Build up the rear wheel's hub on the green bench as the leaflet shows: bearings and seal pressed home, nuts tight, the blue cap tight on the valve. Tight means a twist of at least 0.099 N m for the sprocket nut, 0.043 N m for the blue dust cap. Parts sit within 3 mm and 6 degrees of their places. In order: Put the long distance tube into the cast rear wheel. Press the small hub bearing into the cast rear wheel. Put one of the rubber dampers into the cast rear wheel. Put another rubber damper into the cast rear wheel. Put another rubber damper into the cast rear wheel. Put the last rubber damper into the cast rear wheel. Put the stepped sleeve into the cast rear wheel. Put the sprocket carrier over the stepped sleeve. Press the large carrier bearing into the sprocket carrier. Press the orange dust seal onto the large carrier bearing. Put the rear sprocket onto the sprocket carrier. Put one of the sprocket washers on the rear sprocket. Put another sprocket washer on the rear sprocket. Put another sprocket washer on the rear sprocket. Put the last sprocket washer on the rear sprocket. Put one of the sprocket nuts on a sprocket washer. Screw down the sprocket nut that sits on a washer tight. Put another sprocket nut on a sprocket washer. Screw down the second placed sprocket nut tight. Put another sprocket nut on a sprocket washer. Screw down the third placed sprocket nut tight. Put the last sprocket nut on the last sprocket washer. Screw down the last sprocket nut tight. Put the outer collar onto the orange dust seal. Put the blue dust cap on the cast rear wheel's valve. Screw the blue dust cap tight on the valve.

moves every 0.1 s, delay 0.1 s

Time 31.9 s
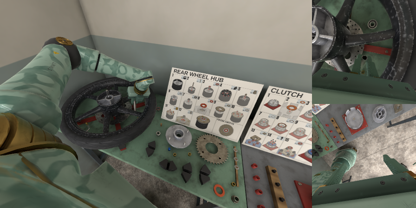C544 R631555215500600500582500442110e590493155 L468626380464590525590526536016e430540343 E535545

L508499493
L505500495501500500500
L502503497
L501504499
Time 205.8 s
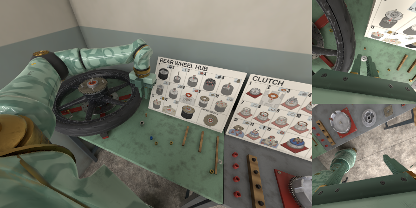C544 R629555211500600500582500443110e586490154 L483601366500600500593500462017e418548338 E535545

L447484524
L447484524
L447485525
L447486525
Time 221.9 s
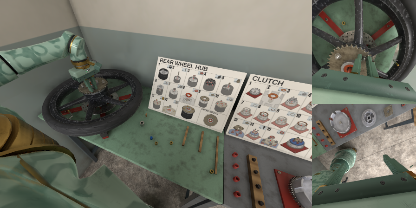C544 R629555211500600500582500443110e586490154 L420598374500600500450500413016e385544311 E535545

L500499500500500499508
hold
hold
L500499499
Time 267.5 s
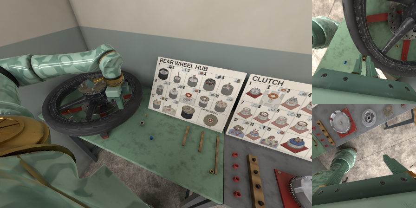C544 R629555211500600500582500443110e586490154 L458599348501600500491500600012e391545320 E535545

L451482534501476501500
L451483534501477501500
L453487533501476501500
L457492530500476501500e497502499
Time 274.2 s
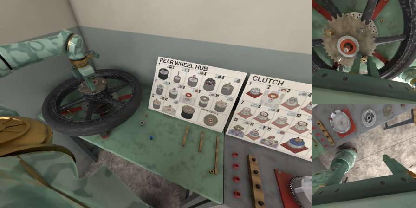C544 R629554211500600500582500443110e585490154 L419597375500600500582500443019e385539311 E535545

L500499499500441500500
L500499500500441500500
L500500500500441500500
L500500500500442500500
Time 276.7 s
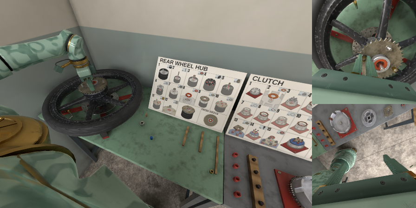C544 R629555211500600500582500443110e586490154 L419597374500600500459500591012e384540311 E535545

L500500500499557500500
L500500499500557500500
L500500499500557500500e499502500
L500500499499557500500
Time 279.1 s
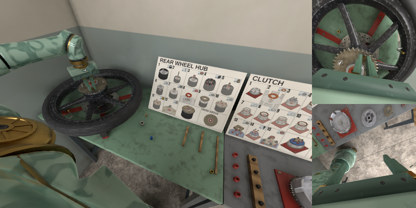C544 R629554211500600500582500443110e585490154 L419597374500600500423500436012e385538311 E535545

L500500500
L500500500
L500500500500496500500
L500500500500475500500
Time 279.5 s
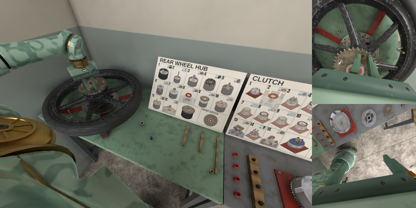C544 R629554211500600500582500443110e585490154 L419597374500600500423500436019e385538311 E535545

L500500500500453500500e499505500
L500499499501444500500
L500499500501441500500
L499500499500441500500
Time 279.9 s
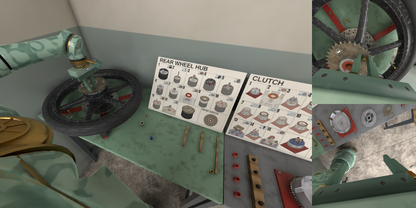C544 R629554211500600500582500443110e585490154 L419597374500600500473500404019e384539311 E535545

L500500500500442500500
L500500500500441500500
L500500500500441500500
L500499499500442500500
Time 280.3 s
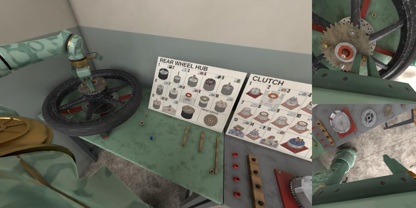C544 R629554211500600500582500443110e585490154 L419597374500600500559500419019e384539311 E535545

L500499499500442500500
L500500500500442501500
L500500500500442501500
L500500500501442500500
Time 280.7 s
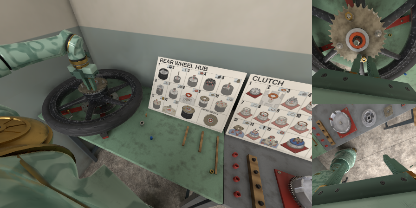C544 R629554211500600500582500443110e585490154 L419597374500600500600500495019e385539311 E535545

L499499500501441500500e498504499
L499499499500441500500
L500499500500442500500
L500500500500442500500
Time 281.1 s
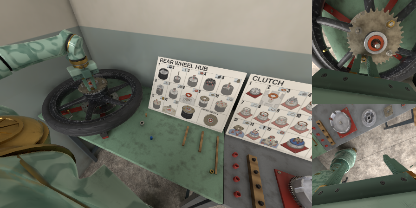C544 R629554211500600500582500443110e585490154 L419597374500600500566500575019e384540311 E535545

L500500500500442500500
L500500499500442500500
L500500499500442500500
L500500499500442500500
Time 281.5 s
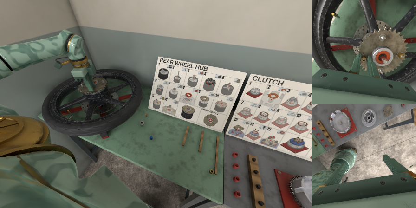C544 R629554211500600500582500443110e585490154 L419597374500600500483500599019e384540311 E535545

L500500500500443500500
L500499500500449500500
L500499500500459500488
L500500500500476500500
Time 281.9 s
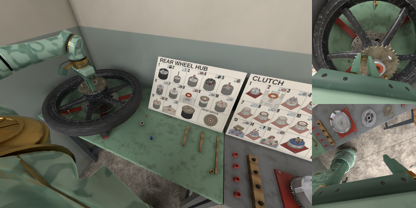C544 R629554211500600500582500443110e585490154 L419597374500600500415500553019e384540311 E535545

hold
hold
hold
hold
L500500499500524500500
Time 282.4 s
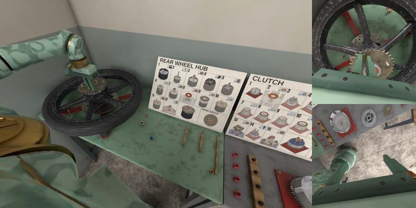C544 R629554211500600500582500443110e585490154 L419597374500600500406500534012e384540311 E535545

L500500499500548500500
L500500500500556500500e499502500
L500500500500557500500
L499500500500557500500
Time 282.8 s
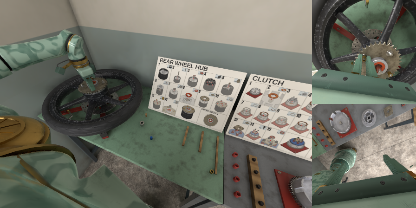C544 R629554211500600500582500443110e585490154 L419597374500600500440500580012e384540311 E535545

L499500500500557500500
L499500500500557500500
L499500500500557500500
L499500500500557500500
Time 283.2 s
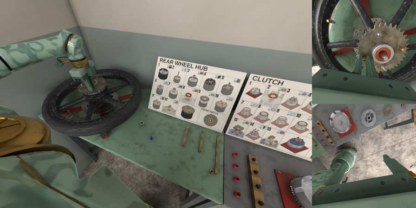C544 R629554211500600500582500443110e585490154 L419597374500600500523500597012e384540311 E535545

L500500500500557500500
L500500500500557500500e500503502
L500500500500557500500
L500500500500557500500
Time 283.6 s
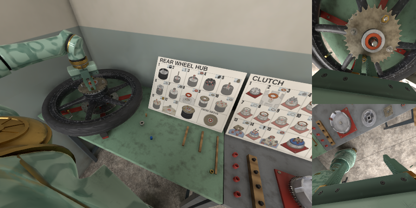C544 R629554211500600500582500443110e585490154 L419597374500600500589500545012e384540311 E535545

L499500500500557500500
L500500500500557500500
L500500500500558500500
L500500500500557500500
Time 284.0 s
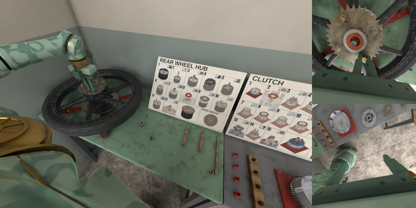C544 R629554211500600500582500443110e585490154 L419597374500600500592500461012e384539310 E535545

L500500500500557500500
L500500500500557500500
L500500500500557500500
L500500500499557500500e500503501
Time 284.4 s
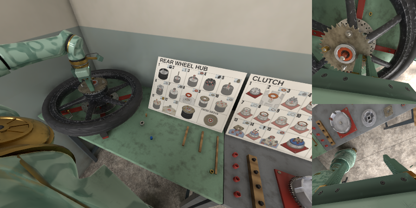C544 R629554211500600500582500443110e585490154 L419597374500600500529500404012e384538310 E535545

L500500500499557500500
L500500500500557500500
L500500500500553500500
L500500500500533500500
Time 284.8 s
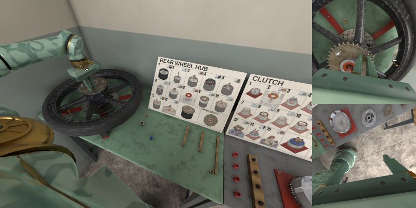C544 R629555211500600500582500443110e586490154 L419597374500600500445500417012e384539311 E535545

hold
hold
hold
L500500500500500500510
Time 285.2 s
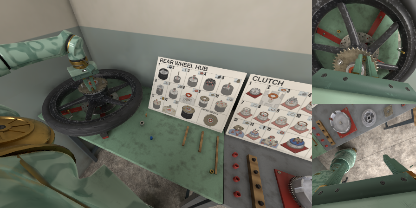C544 R629555211500600500582500443110e585490154 L419597374500600500423500436012e384538311 E535545

L500500500500500500507
hold
hold
L500499499500487500500
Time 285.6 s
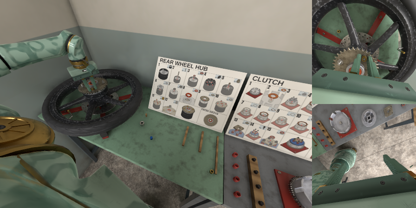C544 R629555211500600500582500443110e585490154 L419597374500600500423500436019e385538311 E535545

L500499499500463500500
L500500500500447500500
L500500500500442500500
L500500500500441500500
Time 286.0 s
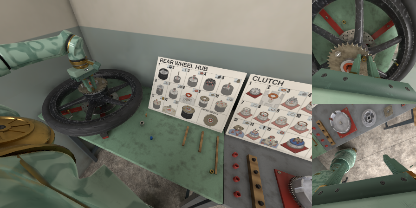C544 R629555211500600500582500443110e585490154 L419597374500600500461500408019e385538311 E535545

L500499500500441500500
L500499499500441500500e499504500
L500500499501441501500
L500500500501442501500
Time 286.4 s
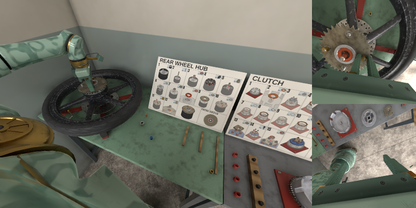C544 R629555211500600500582500443110e585490154 L419597374500600499549499413019e384539311 E535545

L499500500500442500500
L499499500500442500500
L500500500500442500500
L500500500501442500500
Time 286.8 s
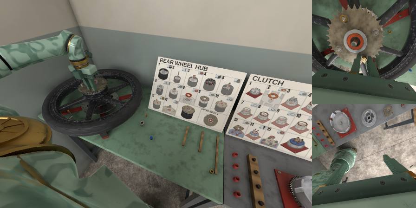C544 R629554211500600500582500443110e585490154 L419597374500600500599500483019e385539311 E535545

L500500499501442500500
L500499499500441500500
L500499500500441500500
L500500500500442500500
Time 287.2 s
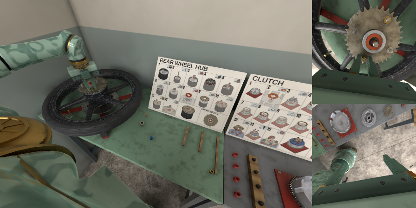C544 R629554211500600500582500443110e585490154 L419597374500600500574500567019e384539311 E535545

L500500500500442500500e499503500
L500500500500442500500
L500499500500441500500
L499500499500441500500
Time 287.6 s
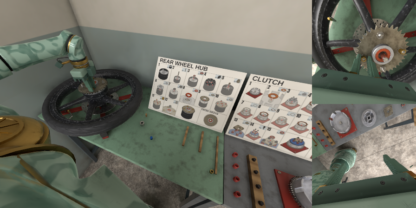C544 R629554211500600500582500443110e586490154 L419597375500600500495500600019e384540311 E535545

L500500499500442500500
L500499499500446500500
L500499500500453500500
L500500500500468500488
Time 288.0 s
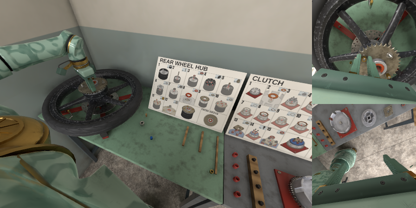C544 R629555211500600500582500443110e586490154 L419597374500600500420500560019e384540311 E535545

L500500500500486500500
L500500500500497500500
hold
hold
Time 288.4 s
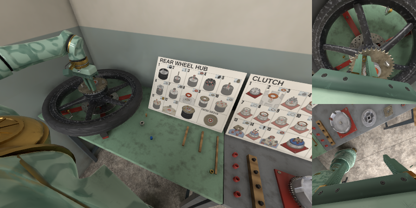C544 R629555211500600500582500443110e585490154 L419597374500600500406500534012e384540311 E535545

hold
L500500500500524500500
L500500500500548500500e499502500
L499500500500556500500
L500500500500557500500
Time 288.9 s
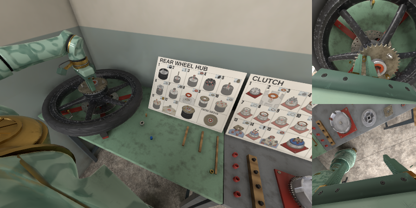C544 R629555211500600500582500443110e585490154 L419597374500600500432500573012e384540311 E535545

L499500500500557500500
L499500500500557500500
L499500500500557500500
L500500500500557500500
